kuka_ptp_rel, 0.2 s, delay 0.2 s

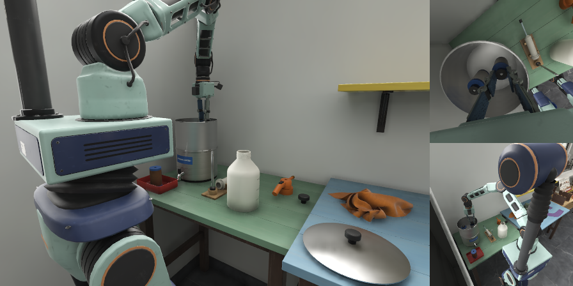R joints -3 53 42 79 -37 62 -119, 551 280 266, 0 0 -100, -17 -99 0, 28. Torso joints 434. Base. Camera -176 -486 388, 71 68 -20, 69 -72 -1

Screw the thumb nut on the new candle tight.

PTP_REL {A1 -2.90, A2 -1.22, A3 -5.11, A4 -0.43, A5 4.59, A6 -1.06, A7 20.89}
GRIP(0.0)
